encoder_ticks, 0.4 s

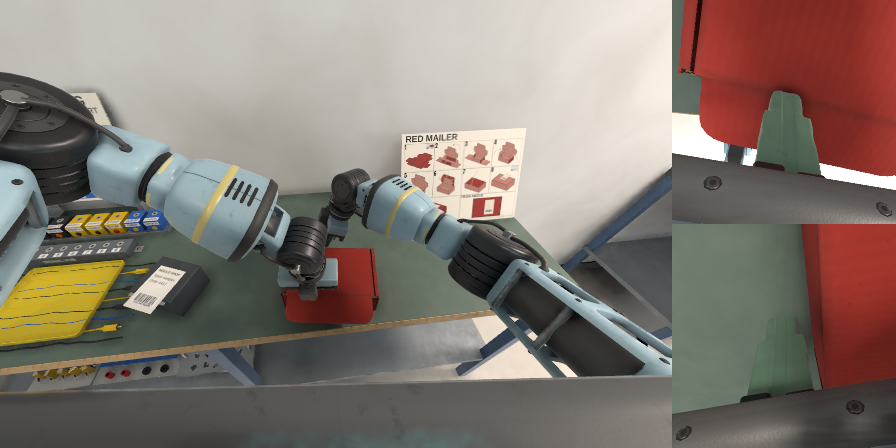R joints 76 5 -70 55 74 -77 -45, 554 17 67, 1 31 -95, -100 0 -1, 0. L joints 116 12 -126 112 -97 55 100, 379 45 94, 16 0 -99, -1 -100 0, 0. Torso joints 510. Base. Head -1 45. Camera 104 -2 588, 71 -2 -71, -2 -100 0
2912,2102,1247,2674,2885,1174,1533,0,3363,2183,613,3326,942,2678,3185,0,510,0,0,2048,2033,2559

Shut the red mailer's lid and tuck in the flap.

2910,2100,1247,2669,2886,1176,1530,0,3302,2171,585,3330,914,2655,3214,0,510,0,0,2048,2032,2559
